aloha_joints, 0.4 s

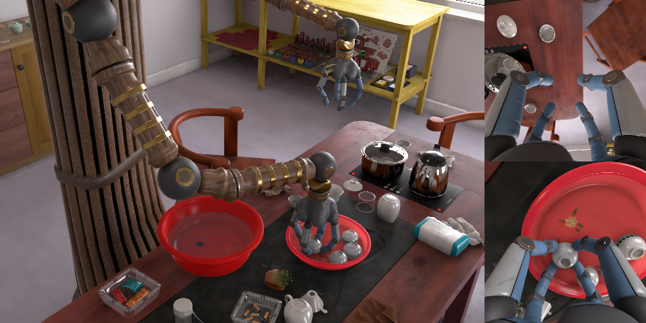R joints 22 37 -76 77 35 -88 57, 642 -9 20, 0 0 -100, 99 -14 0, 47, tips 0 -33 179, 32 0 179, 0 34 179, -34 0 179. L joints 89 77 -104 101 74 -79 38, 531 604 218, 0 0 -100, -93 -38 0, 72, tips 0 46 179, 46 0 179, 0 -46 179, -45 0 179. Torso joints 480. Base. Camera 955 -1294 1108, -34 78 -52, 91 41 2
[1.552, 1.341, -1.824, 1.769, 1.291, -1.372, 0.663, 0.37, 0.000, 0.046, 0.179, 0.046, 0.000, 0.179, 0.000, -0.046, 0.179, -0.045, 0.000, 0.179, 0.383, 0.638, -1.321, 1.343, 0.616, -1.527, 0.990, 0.24, 0.000, -0.033, 0.179, 0.032, 0.000, 0.179, 0.000, 0.034, 0.179, -0.034, 0.000, 0.179, 0.480, 0.000, 0.000, 0.000]

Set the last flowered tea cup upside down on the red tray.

[1.551, 1.341, -1.824, 1.769, 1.292, -1.372, 0.663, 0.37, 0.000, 0.045, 0.179, 0.046, 0.000, 0.179, 0.000, -0.046, 0.179, -0.045, 0.000, 0.179, 0.381, 0.635, -1.318, 1.337, 0.613, -1.524, 0.996, 0.17, 0.000, -0.027, 0.176, 0.025, 0.000, 0.176, 0.000, 0.026, 0.176, -0.025, -0.001, 0.175, 0.480, 0.000, 0.000, 0.000]
